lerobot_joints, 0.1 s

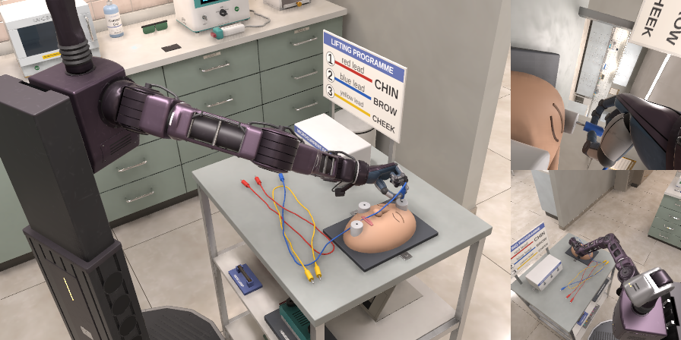R joints 56 72 -94 73 -8 -57 60, 457 -643 107, -8 -90 -42, 97 -16 16, 3, tips 17 26 90, 20 46 92, 5 38 53, -9 36 47, -18 36 42. Torso joints 732. Base. Camera -572 -1000 938, 63 52 -57, 59 -80 -8
{"j1.pos": 55.5, "j2.pos": 72.2, "j3.pos": -94.3, "j4.pos": 73.2, "j5.pos": -8.1, "j6.pos": -57.2, "j7.pos": 60.4, "grip.pos": 4, "thumb_x.pos": 16.5, "thumb_y.pos": 26.0, "thumb_z.pos": 90.3, "index_x.pos": 20.2, "index_y.pos": 45.7, "index_z.pos": 92.0, "middle_x.pos": 5.3, "middle_y.pos": 37.6, "middle_z.pos": 52.6, "ring_x.pos": -8.9, "ring_y.pos": 35.9, "ring_z.pos": 46.5, "little_x.pos": -18.4, "little_y.pos": 35.6, "little_z.pos": 42.2, "t1.pos": 732.4, "forward.pos": 0.0, "left.pos": 0.0, "turn_left.pos": 0.0}

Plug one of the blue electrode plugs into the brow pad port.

{"j1.pos": 55.0, "j2.pos": 71.8, "j3.pos": -94.3, "j4.pos": 72.4, "j5.pos": -8.7, "j6.pos": -56.9, "j7.pos": 61.7, "grip.pos": 0, "thumb_x.pos": 18.2, "thumb_y.pos": 33.2, "thumb_z.pos": 87.2, "index_x.pos": 17.6, "index_y.pos": 37.8, "index_z.pos": 86.8, "middle_x.pos": 5.4, "middle_y.pos": 37.6, "middle_z.pos": 52.6, "ring_x.pos": -9.1, "ring_y.pos": 36.0, "ring_z.pos": 46.4, "little_x.pos": -18.8, "little_y.pos": 35.6, "little_z.pos": 41.9, "t1.pos": 732.4, "forward.pos": -0.1, "left.pos": -0.1, "turn_left.pos": 0.0}
